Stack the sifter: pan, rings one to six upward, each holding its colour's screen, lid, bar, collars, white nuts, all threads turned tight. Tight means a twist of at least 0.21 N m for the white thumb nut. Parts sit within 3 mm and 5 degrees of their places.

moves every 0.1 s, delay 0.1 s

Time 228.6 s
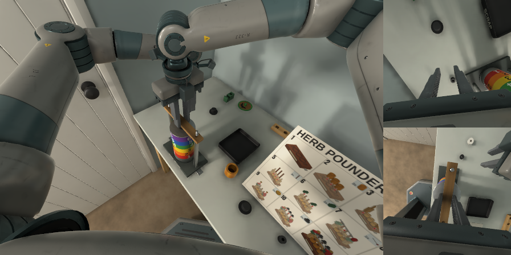C552 R492600334500600500580499560025e576520329 L499630384501600500533500406039e422546350 E508552

hold
hold
R501497499 L499499499500499500500
R501486499 L495501496500495501500
R504475500499500500500 L488503492499490501500
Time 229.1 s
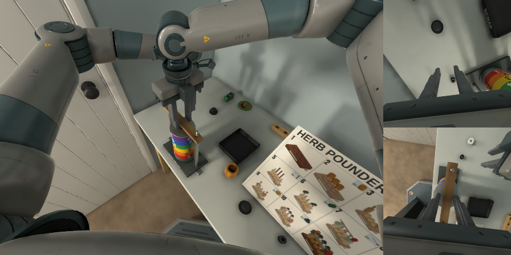C552 R492600334500600500580499560039e576519329 L499630384501600500534500406039e422546350 E508552

R518476505 L482505488499485501500
R536486511 L478506486500482501500e479500495
R550500513 L476507485500480500500e479500495
R556511509e552510489 L476507485500480500500
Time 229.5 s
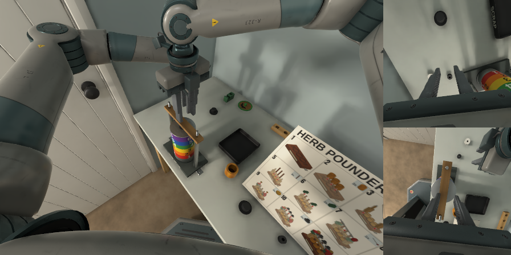C552 R500593337500600500580500560039e586517326 L493632380500600500550500414039e415545348 E508552

R554521500 L476507485500480500500
R548528491 L477506486500481500500
R541536482 L480506487500484500500
R534539475 L484505490499487500500
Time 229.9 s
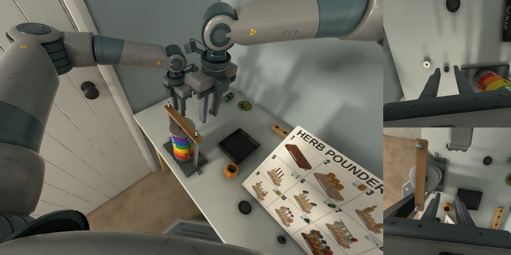C552 R518601337500600499580500560039e602523322 L484635375500600500570500428039e406546346 E508552

R528541471
R524539471
R519533475 L500499498500499501500
R515526480e513515496
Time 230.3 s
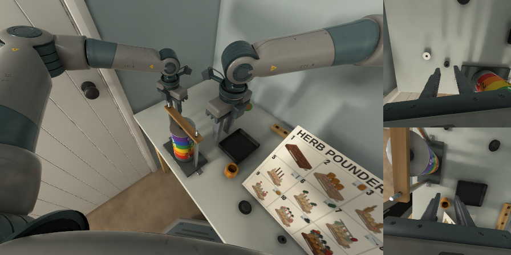C552 R528615327500600500580500560039e611532320 L481636374500600499576499435039e404546345 E508552

R509515488
hold
hold
hold
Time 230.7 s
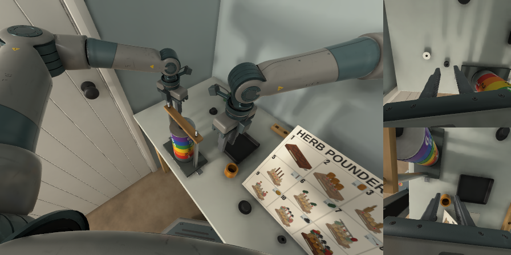C552 R531621323500600500580500560039e613533319 L481636374500600500576500435039e404546345 E508552

L499514499
L498529499
L497541498
L499540500
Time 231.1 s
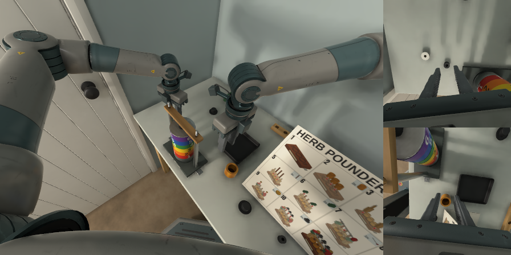C552 R531621324500600499580500560039e613533319 L480644374499600499576500435039e404551346 E508552

L499533499
L500524499
L500513499
hold
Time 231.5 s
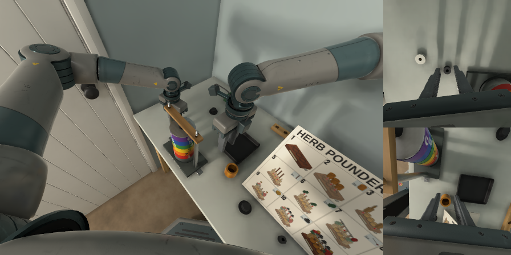C552 R531621323500600499580500560039e613533319 L480655373499600499576500435039e406557346 E508552

hold
L500499499500500500478
hold
hold
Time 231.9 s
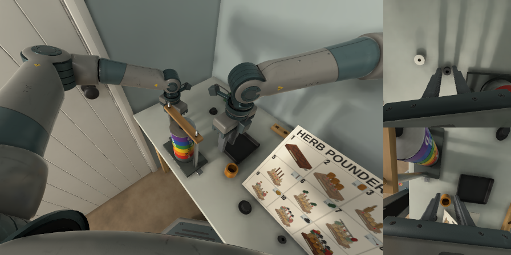C552 R531621324500600499580500560039e613533319 L480655374499600499576500435021e406558346 E508552

hold
hold
L500499499501500500494
hold
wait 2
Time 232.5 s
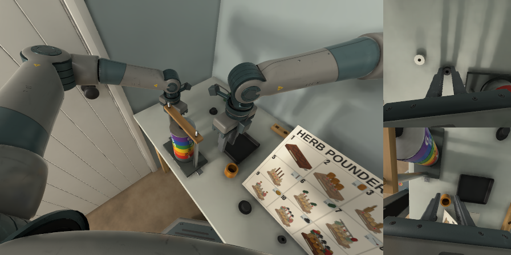C552 R531621324500600499580500560039e613533319 L480655374500600500576500435021e406557346 E508552

L500487499
L500474499500500499500
L500459499
Re500500500 L500453501e497473499
L503455512
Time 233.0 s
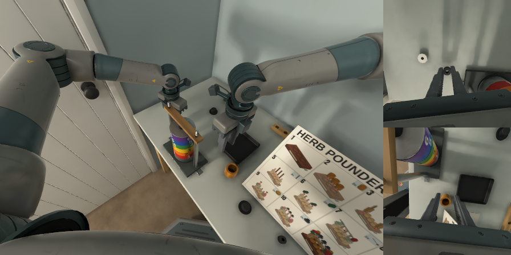C552 R531621323500600499580500560039e613533319 L480646373501600500576500435021e403551345 E508552

L506461526
L508472537
L509480541
L507488537
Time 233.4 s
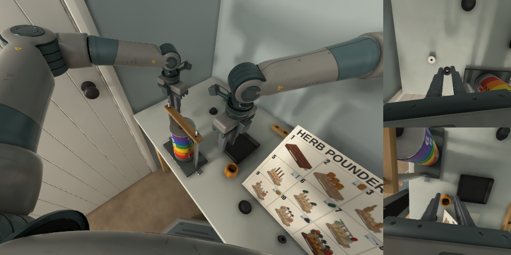C552 R531621324500600499580500560039e613533319 L482633383500600499576499435021e408546347 E508552

L506491529
L503495517
hold
hold
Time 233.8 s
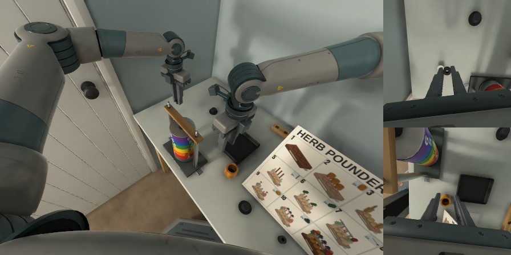C552 R531621323500600499580500560039e613533319 L484630393500600500576499435021e413545348 E508552

hold
B499500499
B492502493
B479505481
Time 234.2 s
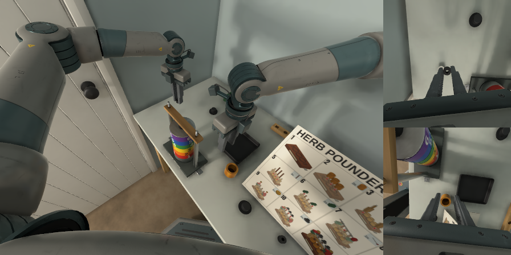C552 R531621323500600499580500560039e613533318 L484631393500600500576499435021e413545347 E508552

B463509467
B451511456
B445513450
B444514449
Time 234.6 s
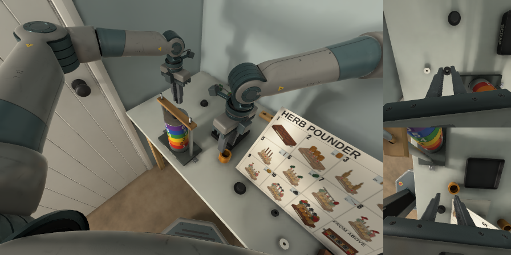C552 R531620323500600500580500560039e612533319 L484630392500600500576500435021e412545348 E508552

B448513453
B457511460
B470507472
B485504485
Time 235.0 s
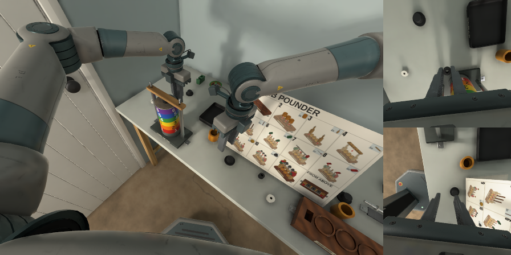C552 R531620324500600500580500560039e613533321 L484630394500600500576500435021e414546350 E508552

hold
hold
hold
hold
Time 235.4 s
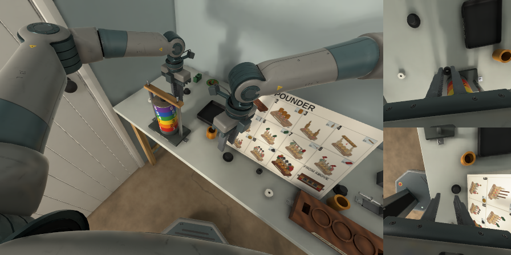C552 R531621323500600499580500560039e613533318 L484631393500600499576499435021e413546347 E508552

hold
hold
hold
hold
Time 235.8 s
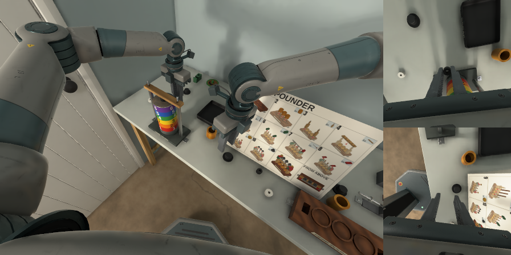C552 R531621324500600500580500560039e613533319 L484630393500600500576500435021e413545348 E508552

hold
hold
hold
R510503496501488500500 L496486497
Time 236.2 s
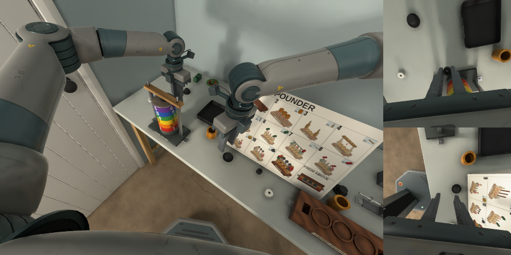C552 R531621323500600499580500560039e613533319 L484630393500600500576500435021e413545348 E508552

R520507494501475500500 L492472495500501500500
R532512490500461500500 L489457493
R539515488500452500500e536511477 L487448491500502501500
R543516487500448500500e541511472 L485444490
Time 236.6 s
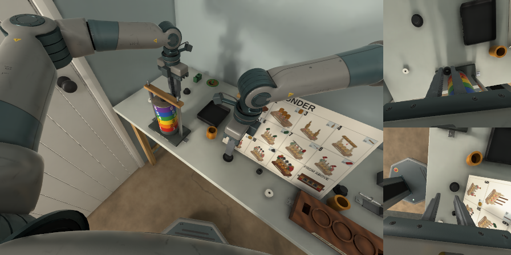C552 R540624321500600500550500587039e622536314 L481618391501600500575500434021e408539346 E508552

R544516487500446500500e541510469 L484442491
R543516487500446500500e540510467 L484442490499501500500
R543517487500446500500e536509466 L482443490499502500500
R541516488500447500500 L478446488499503500500
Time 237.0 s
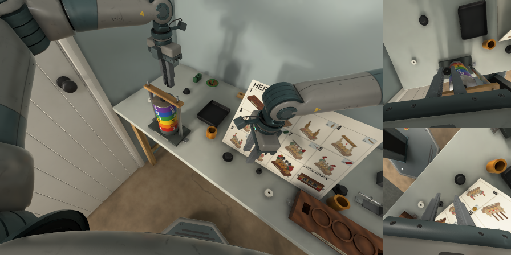C552 R556631317500600500486500599039e636539302 L475598388500600500574500433021e402528342 E508552

R539515489500450499500 L472451485500503500500
R533512490500458499500 L465464480500503500500
R526509492500467499500 L459478478500504500500
R515505495500480499500 L461492479499504500500
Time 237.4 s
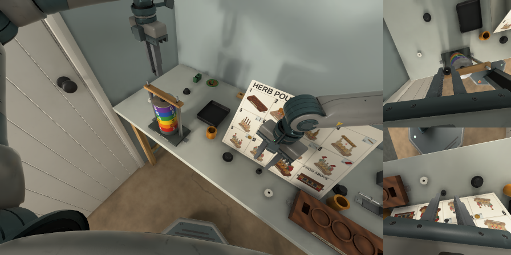C552 R568636314500600500437500578039e646542291 L463584383500600501571500430021e391523336 E508552

L468501484499503500500
R501500499 L481504490
hold
R500500499500500500500
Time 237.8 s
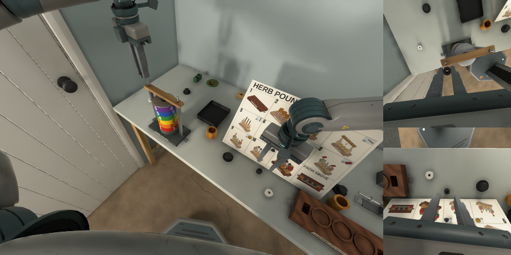C552 R570636313500600500431500572039e647543289 L455585379501600500569499428021e384524332 E508552

hold
hold
hold
hold
L499499499
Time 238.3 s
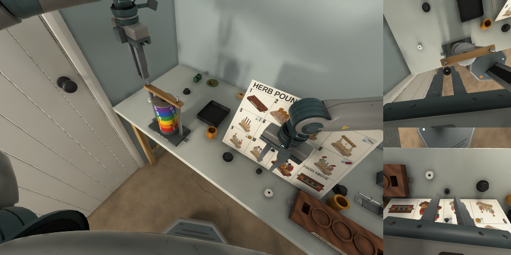C552 R570636313500600500431500572039e647543289 L455585379500600500569500428021e384524332 E508552

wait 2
R500499499500495500500e498495502 L503504503
R500501499500490500500e498498502 L506508507
R500514500500487500500 L506511507e510502507
R501529500500487500500 L504510504
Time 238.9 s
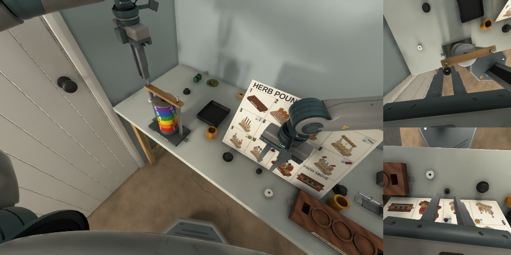C552 R570637313500600500426500567039e647542290 L456586380500600500569499428021e386525333 E508552

R501539499500491500500 L502508501
R501540499 L500506499
R500533499 L499506498
R499524499e496515505 L499506498
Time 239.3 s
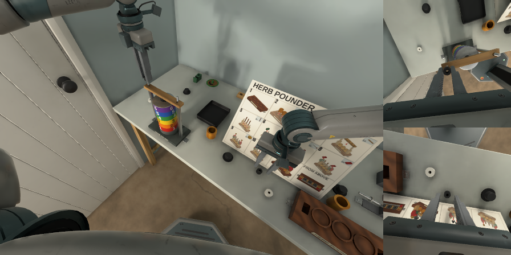C552 R570650313500600500419500559039e645551292 L457590381500600500569500428021e386526333 E508552

R500513499e496507504 L500505499
hold
hold
R500499499500500500477
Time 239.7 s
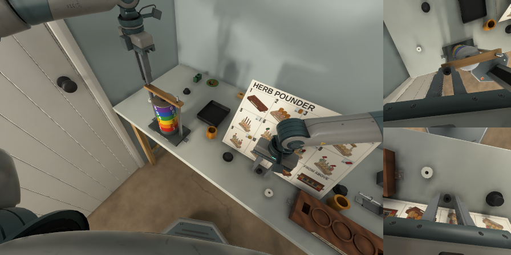C552 R570655313500600500420500559039e645553293 L457591381500600500569500428021e386526333 E508552

hold
hold
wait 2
R499499499501500500495
hold
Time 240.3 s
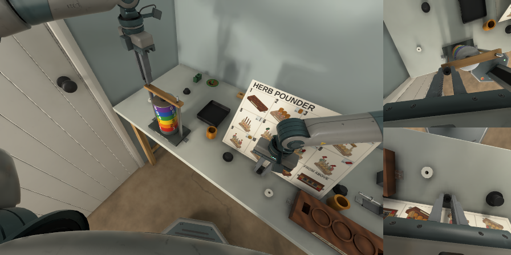C552 R570655313500600500420500559021e645553293 L457591381500600500569500428021e386526333 E508552

hold
R500499499
hold
L500500499
L500507499
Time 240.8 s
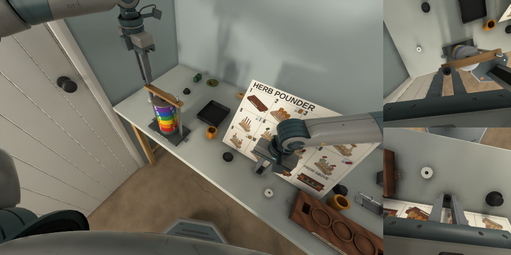C552 R570655313500600500419500559021e645553293 L457591381500600500569500428021e386526333 E508552

L500514498
L499515498
L499511499
hold
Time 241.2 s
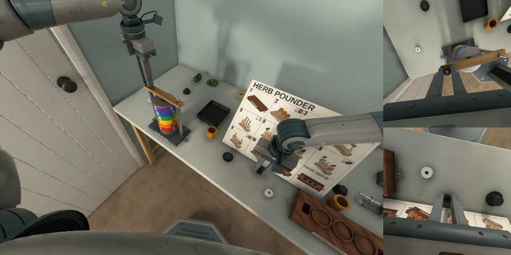C552 R570655313500600500420500559021e645553293 L457596381500600500569500428021e385529334 E508552

hold
hold
L500499499500500500514
hold
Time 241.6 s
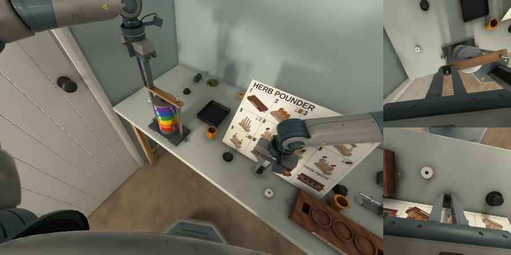C552 R570655313500600500420500559021e645553293 L457596381500600500569500428034e385529334 E508552

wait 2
R500497499 L500497498
R500485499 L500484498
R500469499499500501500 L499469501501500501500
R498453500 L495456510
